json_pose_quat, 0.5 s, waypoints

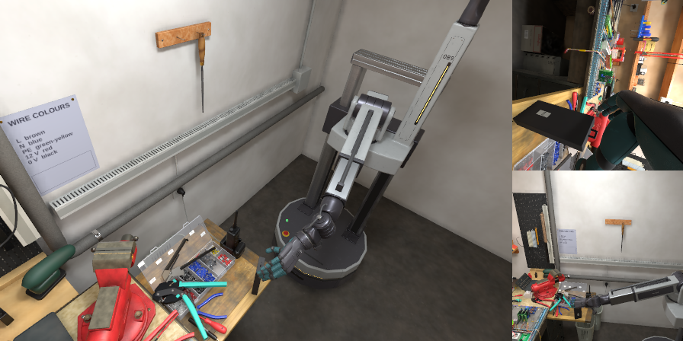R 821 20 172, 35 -74 -57, 90 43 0, 87, tips 15 -3 122, 21 99 120, 4 99 123, -12 98 120, -28 98 100. Camera 1303 225 1037, -64 -40 -66, -60 79 11
{"arm": {"position": [0.821, 0.020, 0.172], "rotation": [0.390, 0.474, 0.750, -0.246], "gripper": 0.087, "thumb": [0.015, -0.003, 0.122], "index": [0.021, 0.099, 0.120], "middle": [0.004, 0.099, 0.123], "ring": [-0.012, 0.098, 0.120], "little": [-0.028, 0.098, 0.100]}}

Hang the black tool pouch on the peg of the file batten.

{"arm": {"position": [0.829, 0.008, 0.145], "rotation": [0.393, 0.473, 0.749, -0.247], "gripper": 0.083, "thumb": [0.015, -0.002, 0.122], "index": [0.021, 0.097, 0.121], "middle": [0.004, 0.096, 0.123], "ring": [-0.012, 0.098, 0.119], "little": [-0.028, 0.095, 0.102]}}
